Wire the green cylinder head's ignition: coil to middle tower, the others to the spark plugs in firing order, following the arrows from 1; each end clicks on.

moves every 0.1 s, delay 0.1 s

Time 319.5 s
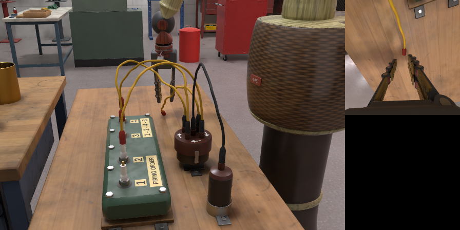C524 R491610552501600507400501508034e542450539

R502498499
hold
hold
R498506496500501501500
R496514493499502501500
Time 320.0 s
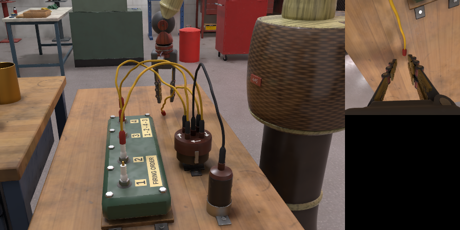C524 R491610552501600507400501508034e542450539

R496521491498502500500
R496523493498502500500
R499522496499502501500
R501518499
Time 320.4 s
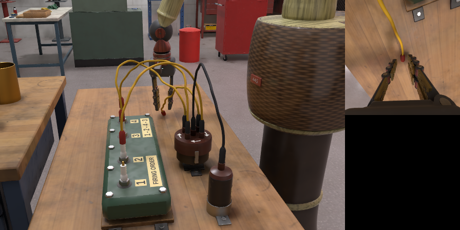C524 R489618549501600505401501511034e538457539

R502512500
R501508500
R501504499
hold
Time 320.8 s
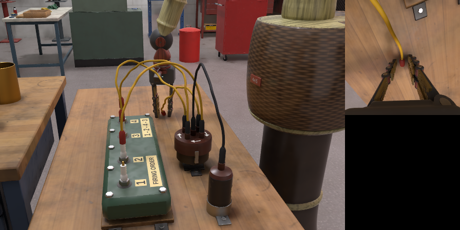C524 R488624549500600504401500512034e536462539

hold
R503501498500500499466
R504499498
hold
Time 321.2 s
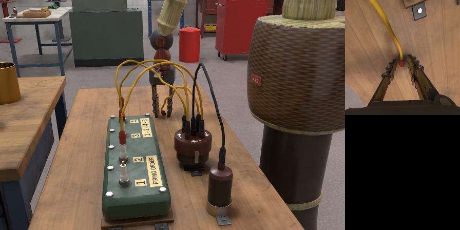C524 R488624549500600504401499512034e536462539

hold
hold
R503499499
hold
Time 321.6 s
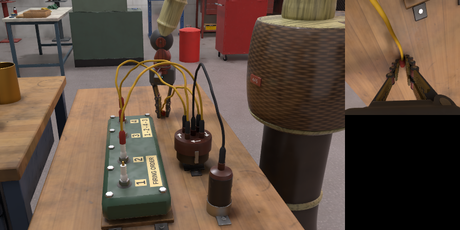C524 R489625548500600504401500512015e536462539

hold
hold
hold
R501488498501498500500
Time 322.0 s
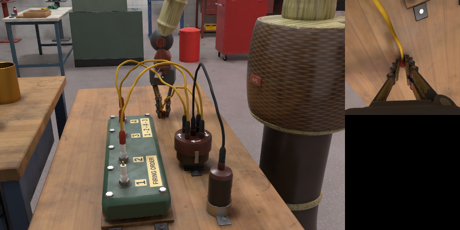C524 R489625548500600504401500512014e536462539

R501476496501495500500
R499462492501489499500
R500453487501482498500
R498445482502475497500
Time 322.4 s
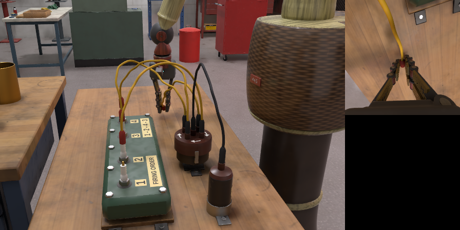C524 R489614546500600505400500501014e540451536

R498442477503470496500
R498444474503468495500
R498446473503467495500
R498450472503467495500
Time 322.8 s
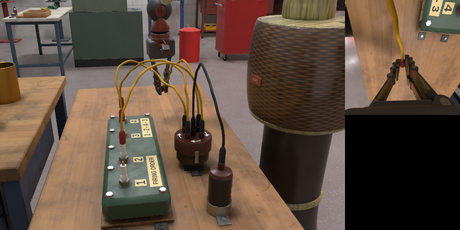C524 R488594538501600510406504466014e546438530

R497452472503468495500
R498455471503468494500
R498457471503468494500
R498460470504468494500
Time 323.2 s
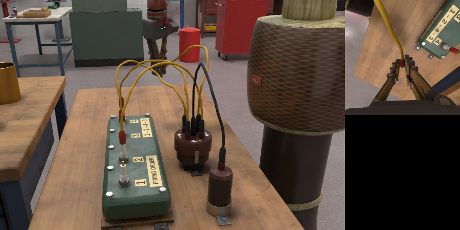C524 R487575526502599515431512428014e553426523

R498461470504468494500
R497463468504468494500
R497465468505468494500
R498468467505468494500
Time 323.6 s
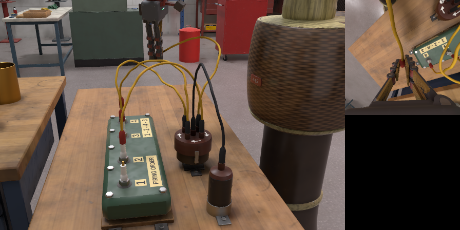C524 R486559514501597522471521407014e558418516

R498469466505468494500
R498471464506469494500
R498474463506469494500
R497477462507469494500
